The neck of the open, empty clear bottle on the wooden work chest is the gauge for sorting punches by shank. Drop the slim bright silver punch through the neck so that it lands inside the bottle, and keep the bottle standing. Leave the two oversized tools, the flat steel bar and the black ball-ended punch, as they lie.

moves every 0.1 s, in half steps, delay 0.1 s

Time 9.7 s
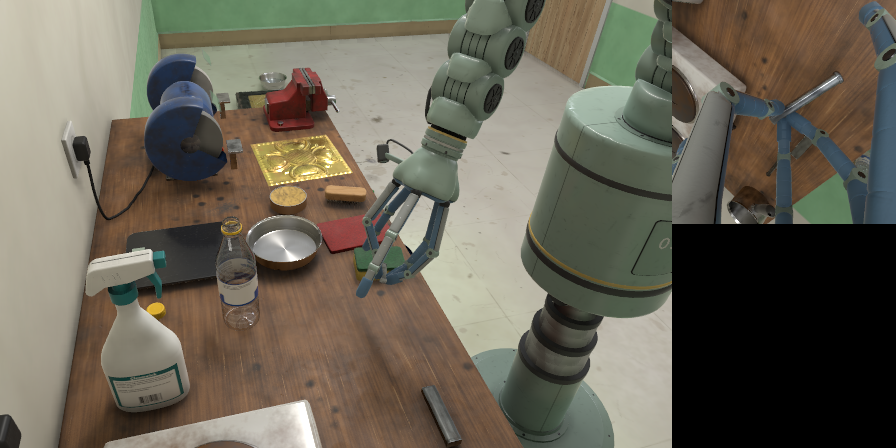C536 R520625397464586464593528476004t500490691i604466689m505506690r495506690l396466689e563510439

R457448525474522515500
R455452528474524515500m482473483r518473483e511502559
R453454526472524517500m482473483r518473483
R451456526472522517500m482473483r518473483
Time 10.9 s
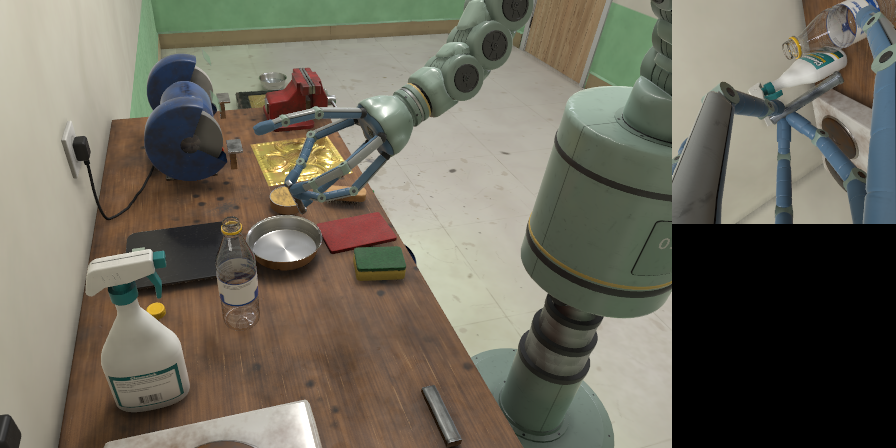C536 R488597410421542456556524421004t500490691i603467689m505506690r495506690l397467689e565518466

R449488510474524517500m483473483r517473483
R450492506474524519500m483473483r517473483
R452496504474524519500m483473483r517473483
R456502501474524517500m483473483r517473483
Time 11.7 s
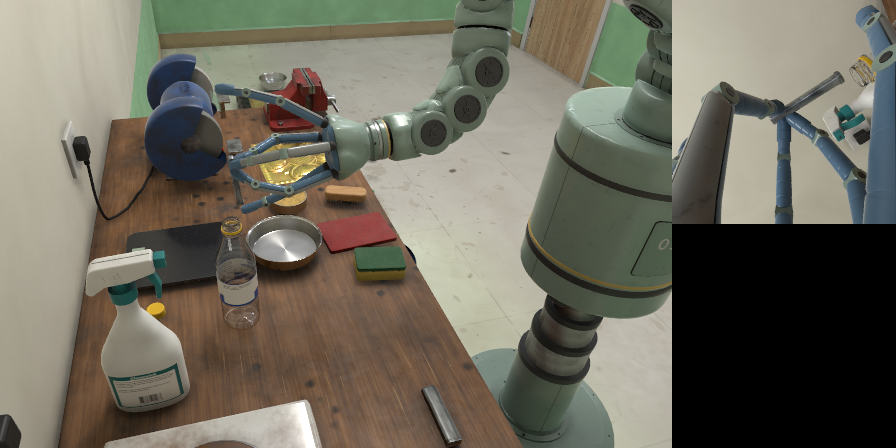C536 R465592415403508476524500403004t500490690i603467689m505506690r495506690l397467689e556540458

R483506496500502500500m484473483r516472483
R496504497m484473483r516472483
Rm484473483r516472483
Rm484473483r516472483
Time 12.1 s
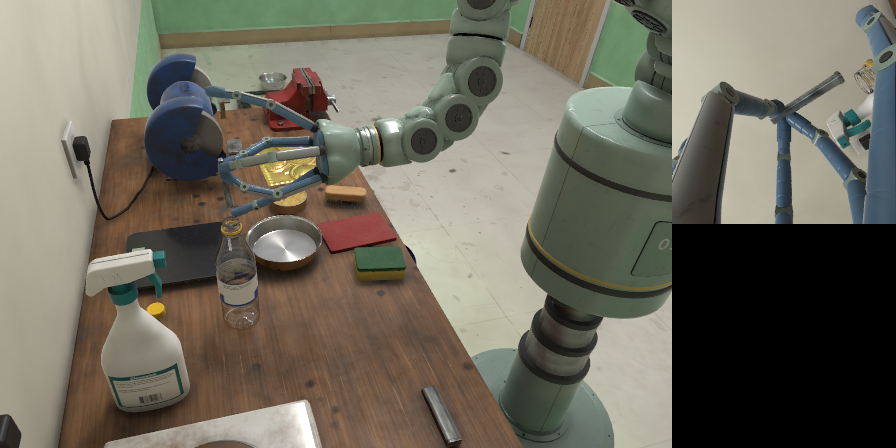C536 R462593415403508477523500403004t500490690i603467689m505506690r495506690l397467689e555542454

Rm484473483r516472483
Rm484473483r516472483
Ri510497494m481474484r519474484l490497494
Ri517495490l483494490
Ri519494489l480494488
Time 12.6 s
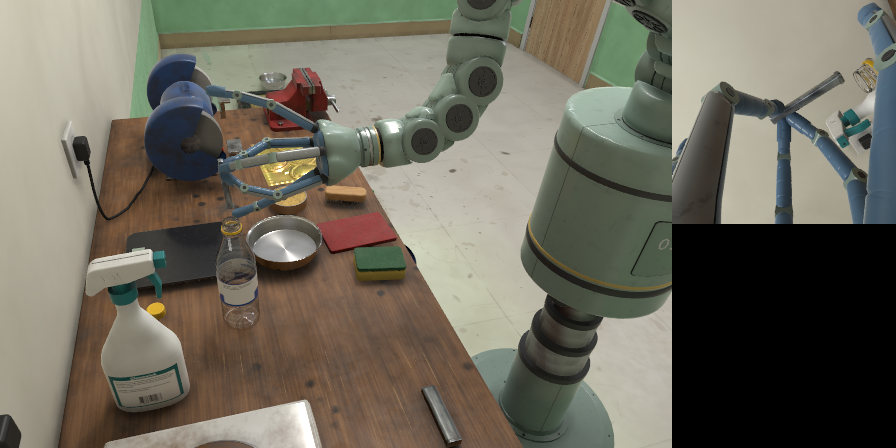C536 R463593414403508477523500403004t500490690i608465687m505506690r495506690l392465687e555542454

Ri519494487l481494487
Ri516495488l484495488
Ri513496489l488496490
hold
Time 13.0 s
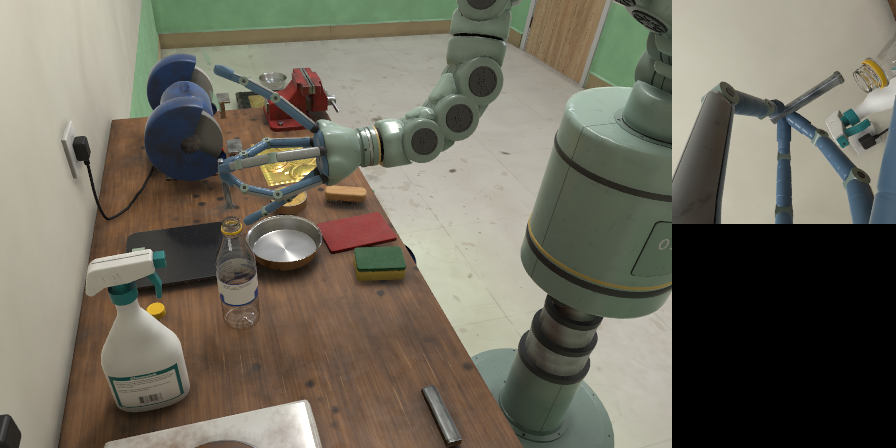C536 R463593414403508477523500403004t500490690i631457671m505506690r495506690l369457671e555542454

hold
hold
hold
R500500496
R501500492500500498500
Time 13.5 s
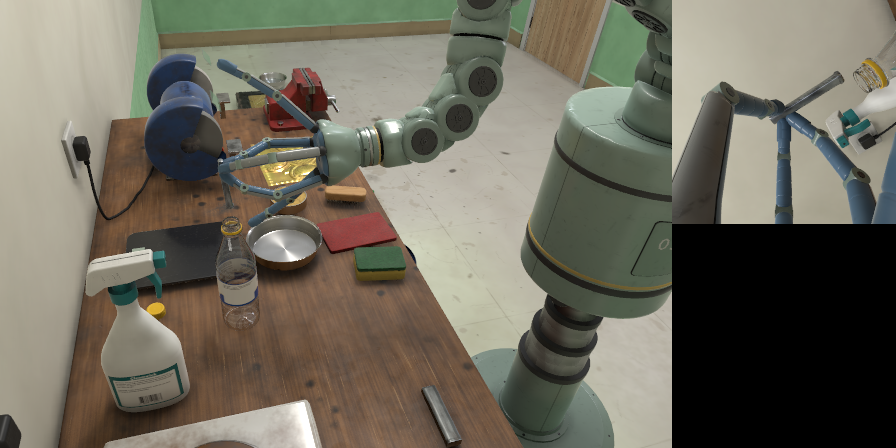C536 R463593414403508477523500403004t500490690i636456666m505506690r495506690l364456667e555542454

R502500486502500496500
R502500484
R500502482502500498500
R500504484502500496500
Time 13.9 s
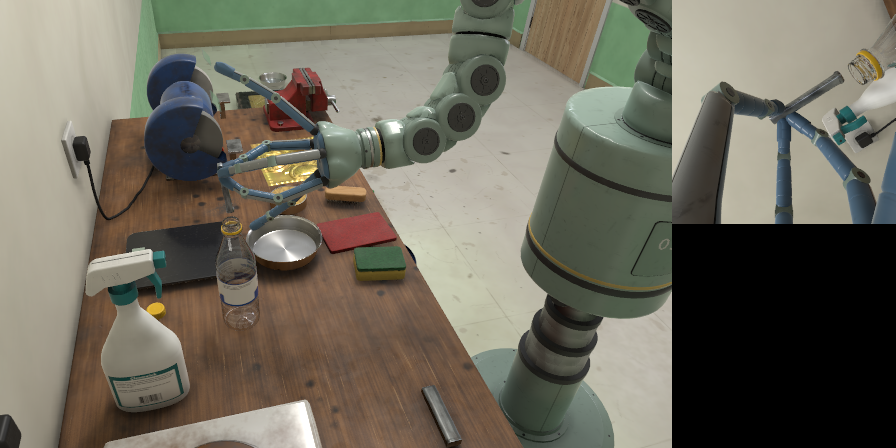C536 R463594411403510477523500403004t500490690i636456666m505506690r495506690l364456667e555541452

R501506492
R502512496
R500518498
R500522500
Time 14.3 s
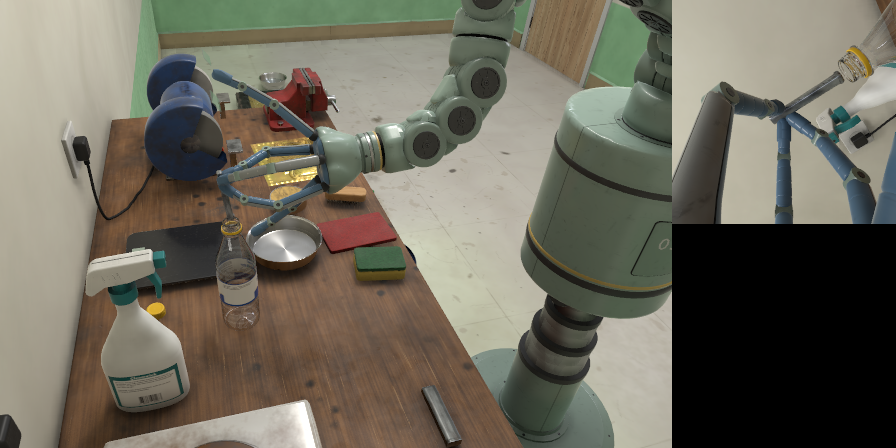C536 R463596409403512477523500403004t500490690i636456666m505506690r495506690l364456667e555541449

R502528502
R502532502
R504534502
R506536501
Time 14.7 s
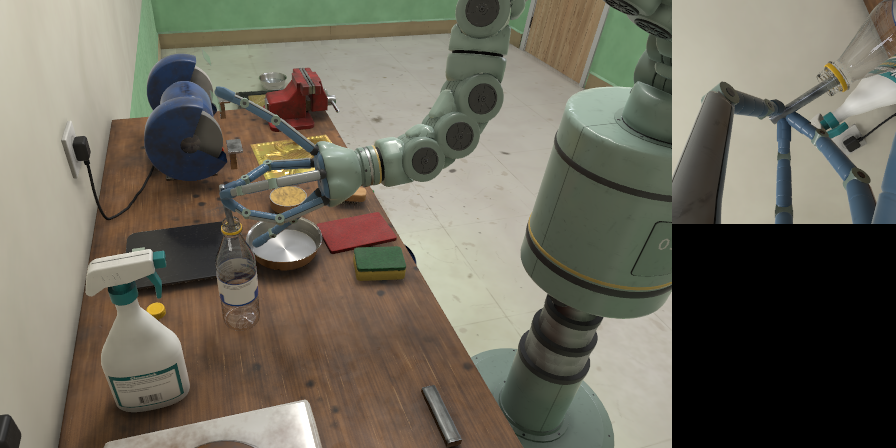C536 R463602409403512477523500403004t500490690i636456666m505506690r495506690l364456667e554546448

R506532501
R504524502
R502514502
R502508502
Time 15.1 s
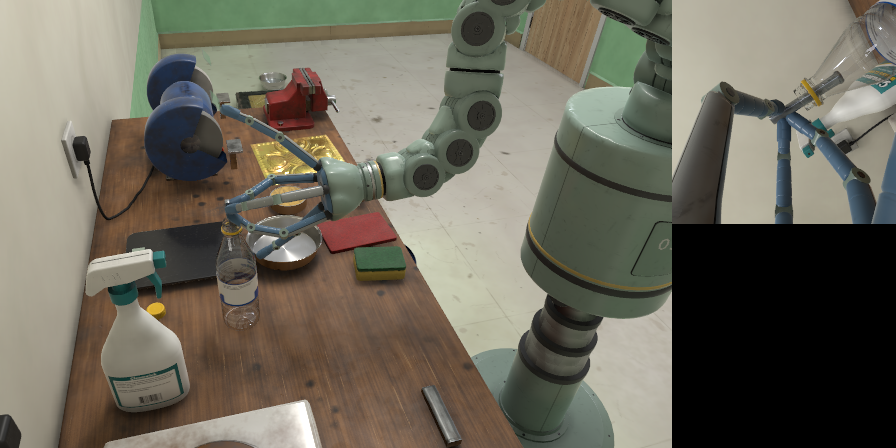C536 R464608410403512477523500403004t500490690i636456666m505506690r495506690l364456667e553551446

hold
hold
R500500500
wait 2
Rt500520490m490486493r510486493
R500498500t500501500m500500501r500500501
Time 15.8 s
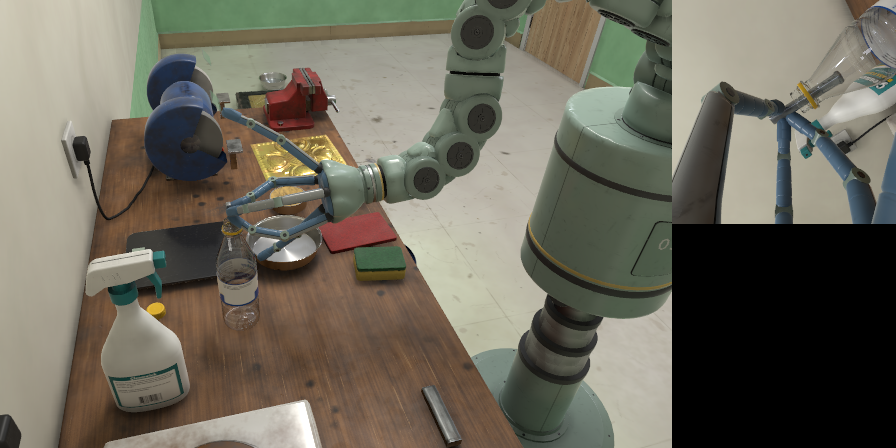C536 R465609410403512477523500403004t500490690i636456666m505506690r495506690l364456667e553552446

Rt500499500m500501500r500501500
R500498500t500499500m501501500r499501500
Rt500499499m501501499r499501499
R500496500t500498499m501502499r499502499
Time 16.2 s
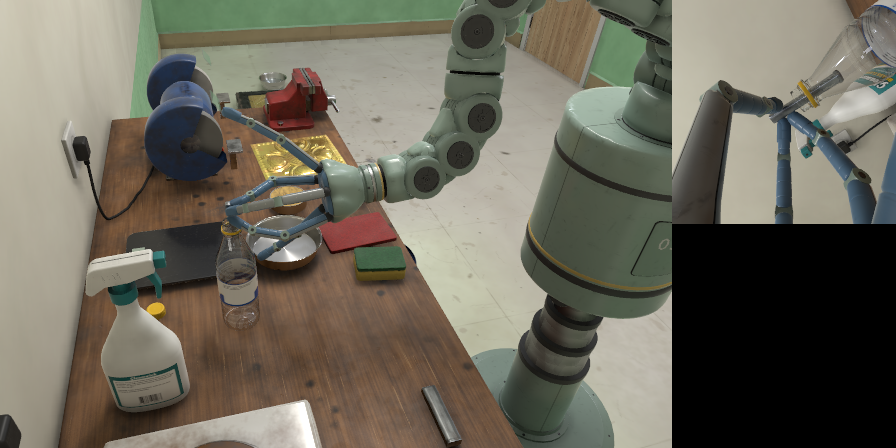C536 R465609410403512477523500403009t500488691i636456666m506508691r494508691l364456667e553552446

Rt500491500i501500500m506508500r494508500l499500499
R500494500t500486501i502499499m509512501r491513501l498499499
R500488500t500483501m511515501r489515501e507492511
R502482502t500482500m511515500r489515500
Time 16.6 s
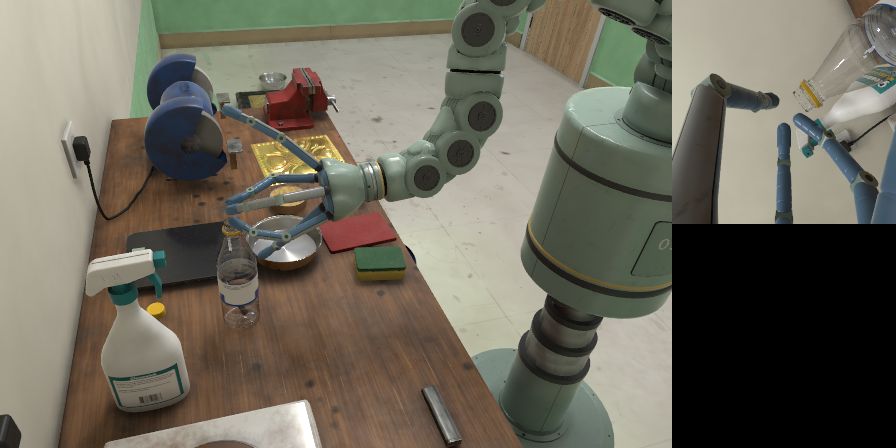C536 R465608410403512477523500403027t500479691i638455666m511515691r489515691l363456666e553551446

R508476501m508512500r492511500
R517472504r495507500
R531466506
R544466511
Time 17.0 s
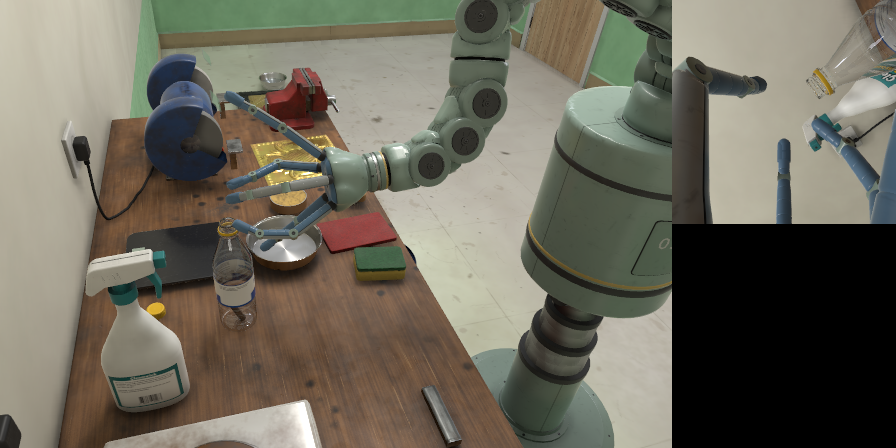C536 R466603410403512478522501403064t500461691i638455665m522531691r478530691l362455666e555548450

R550468514
R554476512
R550484510
R539486509
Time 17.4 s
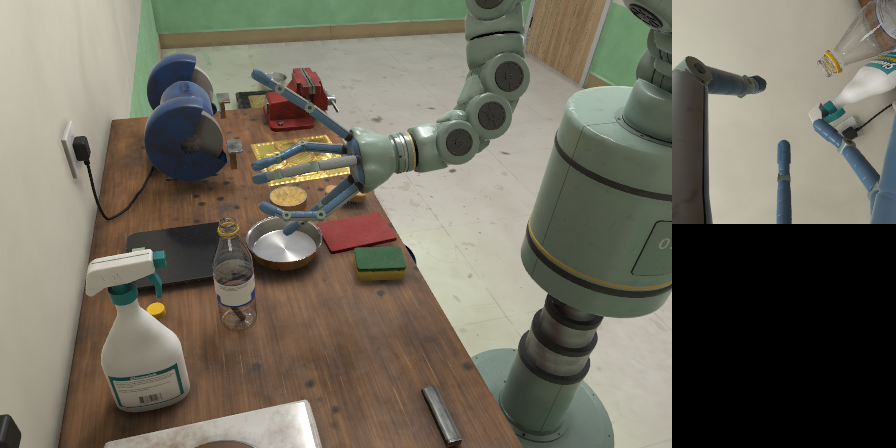C536 R475596413403512478522501402066t500461691i638455665m523532691r477531691l362455666e559543457

R531492506
R521496504
R510498503
hold
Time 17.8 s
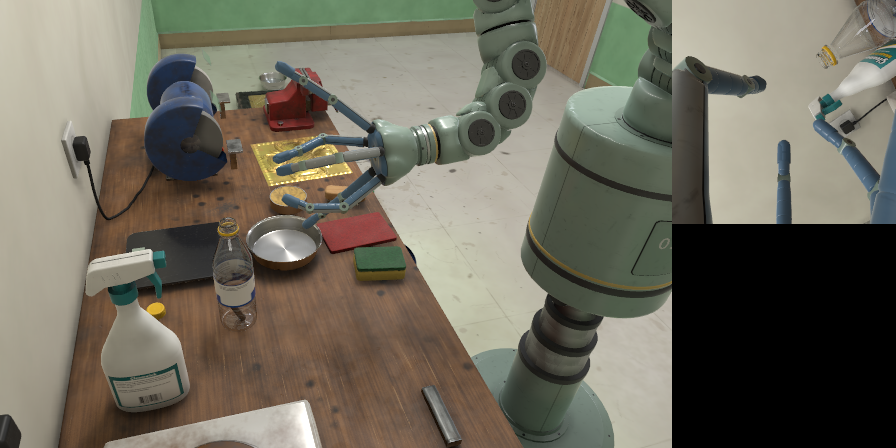C536 R484594414403512478523501403066t500461691i638455665m523532691r477531691l362455666e561541460

hold
hold
Re501504508
hold
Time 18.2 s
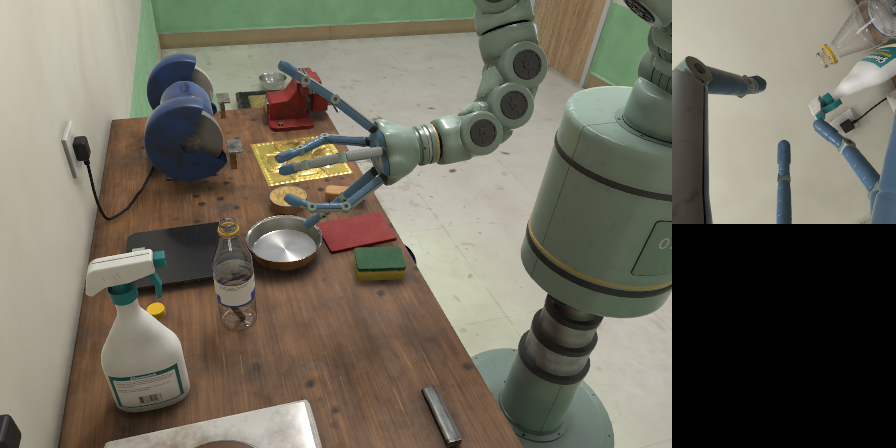C536 R484594414403512477523501403066t500461691i638455665m523532691r477531691l362455666e561541460

hold
hold
R500500500
hold
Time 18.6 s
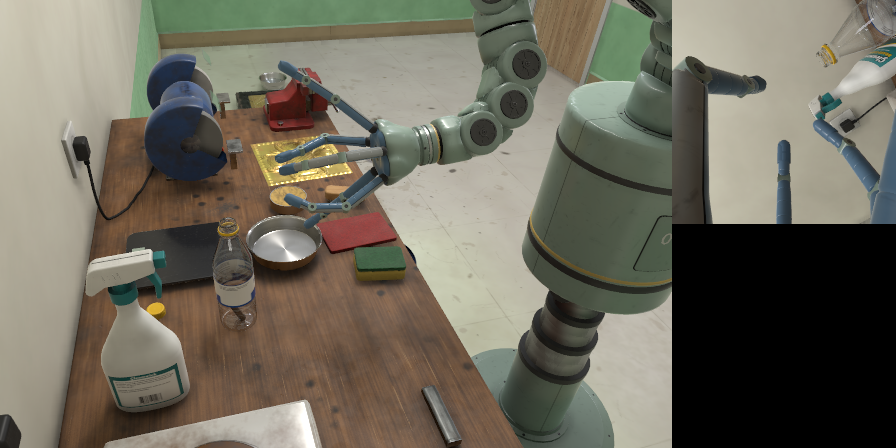C536 R484594414403512477523500403066t500461691i638455665m523532691r477531691l362455666e561542461

hold
hold
hold
hold
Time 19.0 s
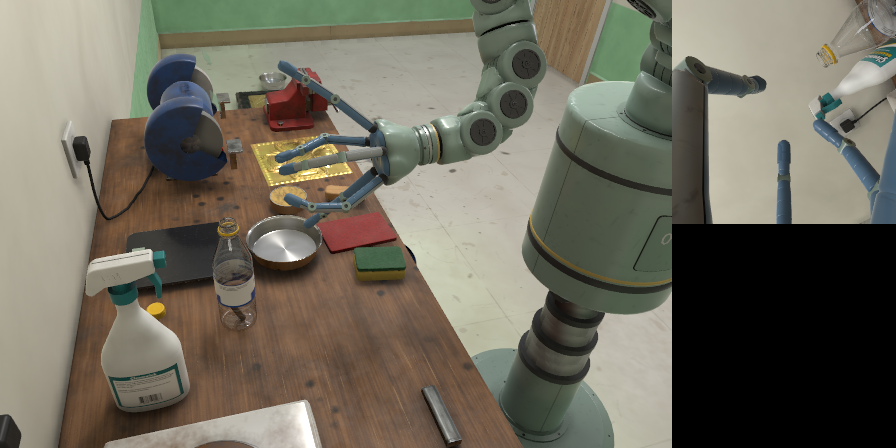C536 R484594414403512477523500403066t500461691i638455665m523532691r477531691l362455666e561542461

hold
hold
hold
hold
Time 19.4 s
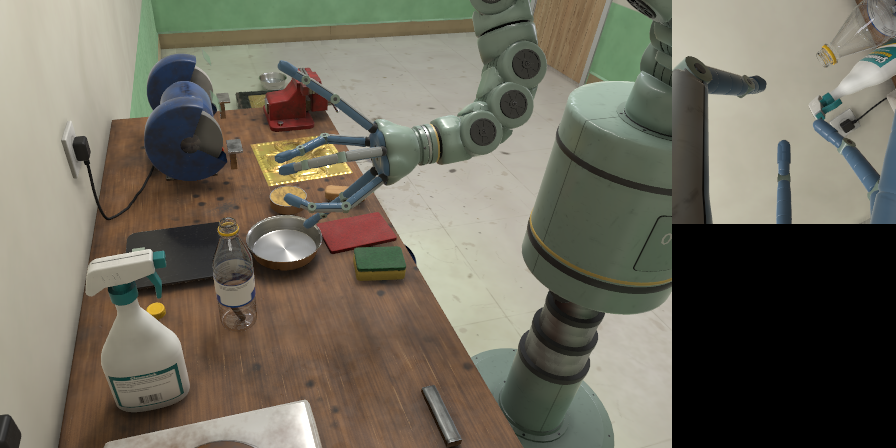C536 R484594414403512477523500403066t500461691i638455665m523532691r477531691l362455666e561542461

done
